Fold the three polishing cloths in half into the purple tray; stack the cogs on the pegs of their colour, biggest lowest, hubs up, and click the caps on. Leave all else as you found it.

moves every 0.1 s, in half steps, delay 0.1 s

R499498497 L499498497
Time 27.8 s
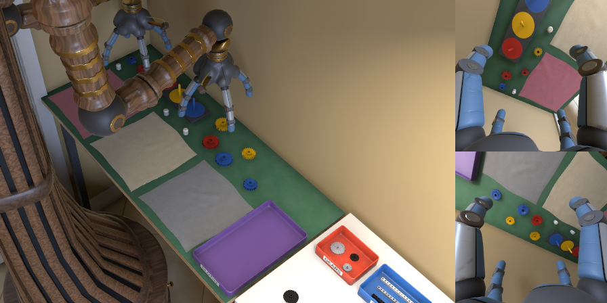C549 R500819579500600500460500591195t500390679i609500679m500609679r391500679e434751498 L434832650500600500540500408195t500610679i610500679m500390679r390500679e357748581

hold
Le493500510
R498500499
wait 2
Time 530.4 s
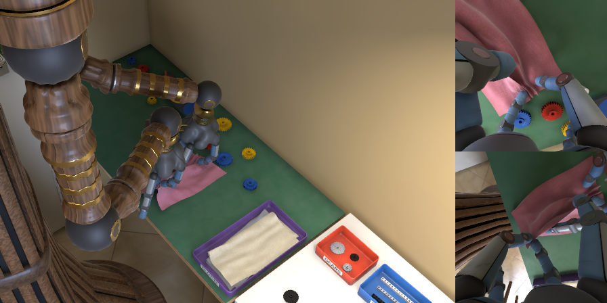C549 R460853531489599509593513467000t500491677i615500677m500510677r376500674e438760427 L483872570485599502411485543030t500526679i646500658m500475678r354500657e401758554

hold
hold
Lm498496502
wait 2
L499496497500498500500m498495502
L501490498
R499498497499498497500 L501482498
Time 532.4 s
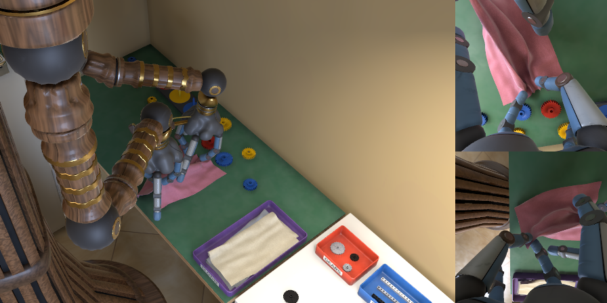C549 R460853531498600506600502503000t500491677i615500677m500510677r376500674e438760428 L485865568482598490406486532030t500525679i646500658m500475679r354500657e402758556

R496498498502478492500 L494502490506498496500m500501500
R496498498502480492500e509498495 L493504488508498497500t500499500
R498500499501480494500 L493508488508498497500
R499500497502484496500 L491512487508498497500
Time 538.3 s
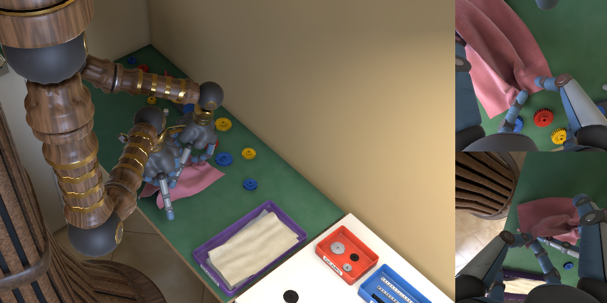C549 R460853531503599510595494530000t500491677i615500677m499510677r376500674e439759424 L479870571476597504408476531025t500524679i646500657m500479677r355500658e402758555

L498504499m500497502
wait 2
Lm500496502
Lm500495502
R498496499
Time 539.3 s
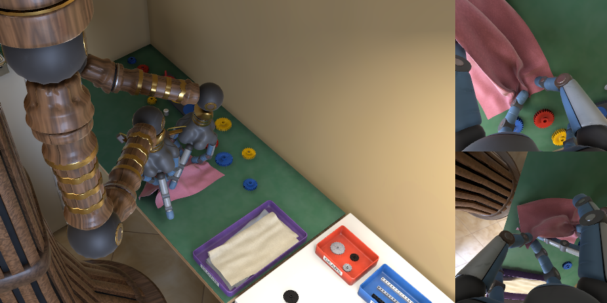C549 R460852531503599511595493530000t500491677i615500677m499510677r376500674e440759422 L479871571476597504408476531026t500524679i646500657m500478678r355500658e402758555

R492488498504496497500 Lm500494503
R492488498504496497500
R492488498503496499500
R494490499504498500500
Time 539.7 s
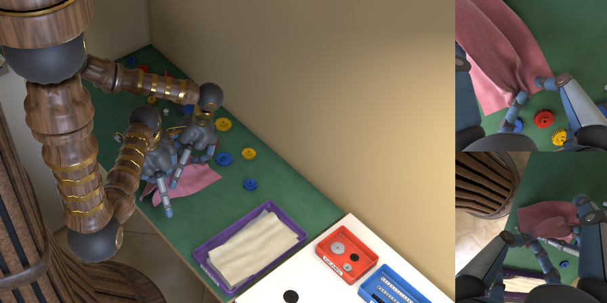C549 R458850531504599514594491533000t500491677i615500677m499510677r376500674e440759420 L479871571476597504408476531027t500524679i646500657m500477679r355500658e402758555

R494492499504498500500
R495492497503498499500 Lm499494502
R495492497501498498500
hold
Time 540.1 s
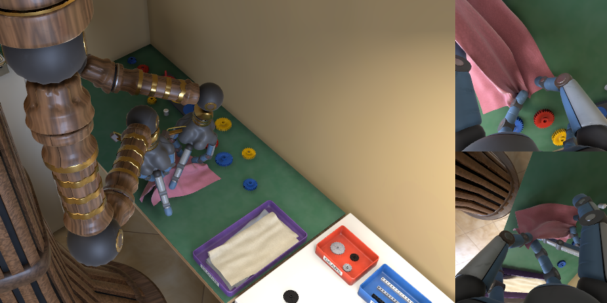C549 R457848531505599516593490534000t500491677i615500677m499510678r376500674e440758418 L479871571476597504408476531027t500524679i646500657m500477679r355500658e402758555

hold
hold
hold
R500502500502496501500 L499496497501500498500t500501500m499494503
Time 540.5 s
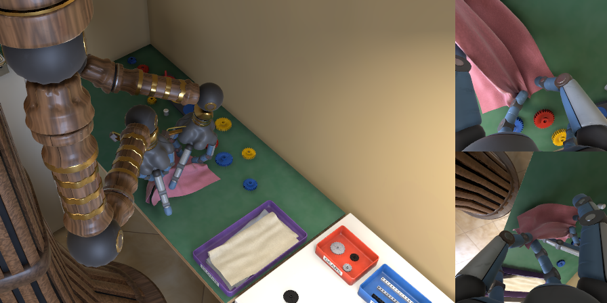C549 R457847531505599516593489535000t500491677i615500677m499510678r376500674e440758418 L479871571476597504408476531028t500524679i646500657m500476679r355500658e402758555

R500506500501492503500 L499490497503502495500t500507500m499487502
R502508501503490504500 L499488497502504492500t500512500m499481501
R501508503503488504500 L498488495499506488500t500511500m499481500
R502508501501488503500 L501488494497508483500m500493499
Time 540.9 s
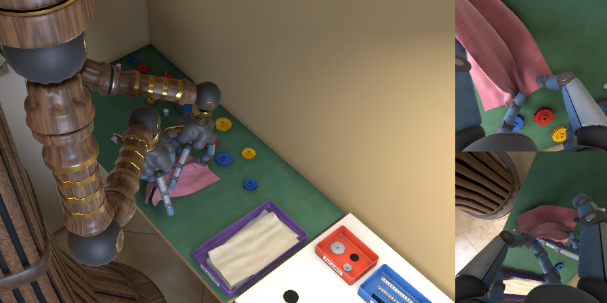C549 R457849531502598518591491539000t500491677i615500677m499510677r376500674e441758418 L479870571480598505408479533045t500530679i646500657m500466680r354500658e399759551

R499506502501488503500 L501490494496508480500m501503499
R499506502501490503500 L500494496496508480500m501506499
R500504500501492503500 L499498497494508480500m501505499
L499500497494506480500
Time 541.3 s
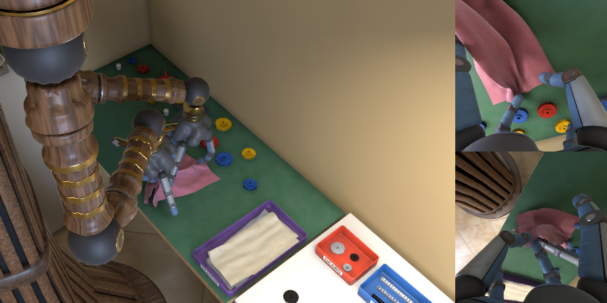C549 R457850532499598518588492548000t500491677i615500677m499510677r376500674e441759419 L480868570493600502408493539056t500537679i646500657m500461679r354500658e392759539

L496504498494506480500
L496508498496506480500m500501500
R498500499 L497508501497504483500
L498510499498502490500
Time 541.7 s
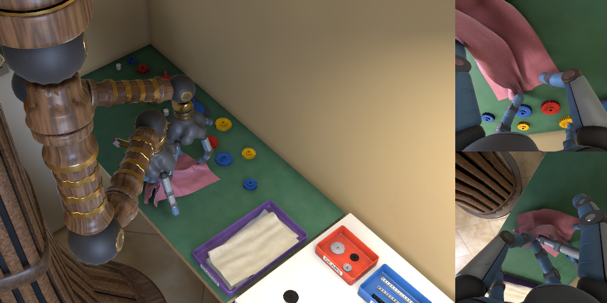C549 R457851532497598519587493549000t500491677i615500677m499510677r376500674e441759419 L480869569509600497410509544054t500537679i646500657m500463679r354500658e387759530

L499512497
L498510499
L498506499
hold
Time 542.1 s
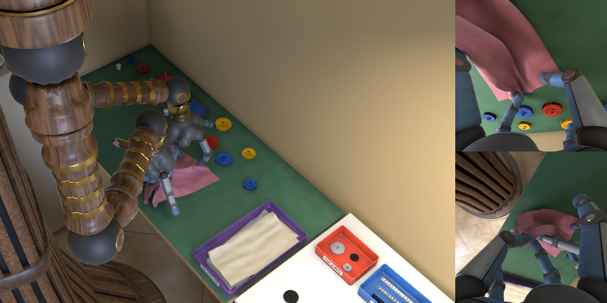C549 R457851532497598519587493549000t500491677i615500677m499510677r376500674e441759419 L480871569513599496411513544053t500536679i646500657m500463679r354500658e387759529

hold
hold
R496500503 L495504502
R493502505 L490504506t500502500
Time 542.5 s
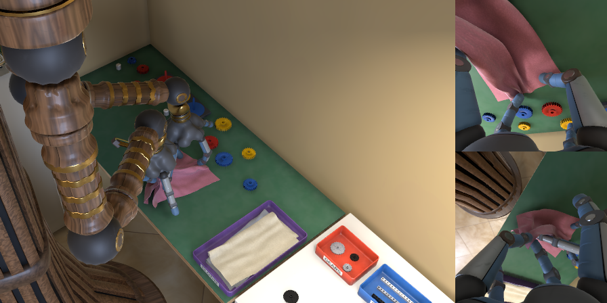C549 R457851532497598519587493549000t500491677i615500677m499510677r376500674e441759419 L480872569512599496411513544052t500536678i646500657m500463679r354500658e387759529

R488502507 L488502512t500503501
R486502511 L483502516t500505502
R485502513 L481502517t500506502
R483504512 L480502519t500507503
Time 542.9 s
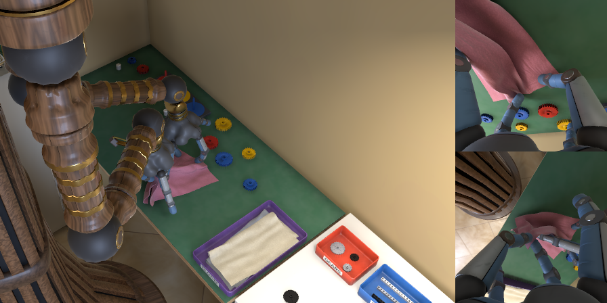C549 R455852534497598518587493549000t500491677i615500677m499510677r376500674e440759421 L478872572513599496411513544050t500533677i646500657m500463679r354500658e386759528

R483504512 L480502519498500499500t500508503
R483504512 L481502517t500509503
R486504511 L481502517t500509504e503498490
R486502511 L481502517t500510504e503498490
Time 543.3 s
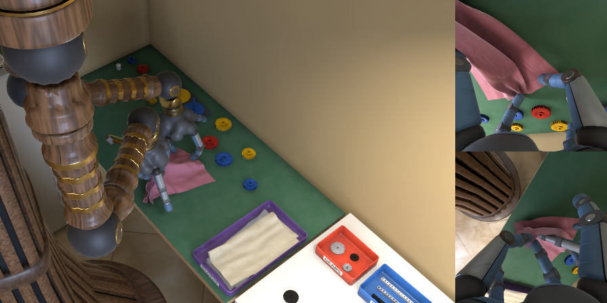C549 R452853537497598519587493549000t500491677i615500677m499510677r376500674e439759423 L474872576513599495412514544050t500533677i646500657m500463679r354500658e386758527

R486502511 L479504516t500510504
R486504511 L479504516t500511504
R484504510 L480504519t500512504
R483504512 L480504519t500513504
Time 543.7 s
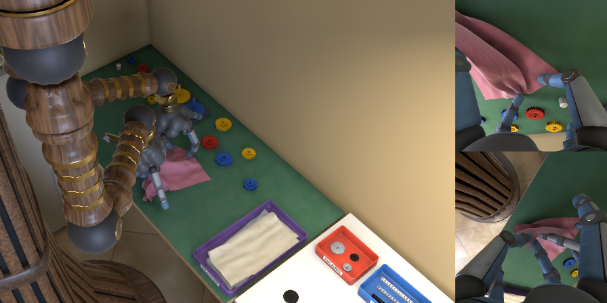C549 R449854539497598519587493549000t500491677i615500677m499510677r376500674e439759426 L470872579513599495411514544050t500533677i646500657m500463679r354500658e386758526

R486504511 L481504517t500514505
R489502510 L483504516t500514505
R490500506 L487504514
R494500504 L489506510t500515505
